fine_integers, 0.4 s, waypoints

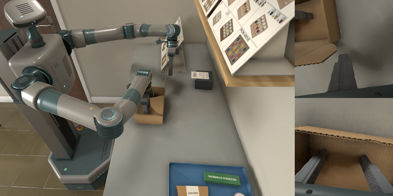R 588 -98 15, 1 0 -100, 11 99 0, 79. L 739 105 137, -5 -38 -92, 10 92 -38, 0. Base. Camera 644 -861 845, -5 72 -69, 100 2 -5
58792,-9828,1480,1672,31235,-13,7942,73889,10525,13722,-1611,-30497,6011,0,0,0,0

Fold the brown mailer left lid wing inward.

58804,-10016,279,1685,31221,-38,7986,67924,8424,13722,-1362,-31613,6193,0,1,2,4
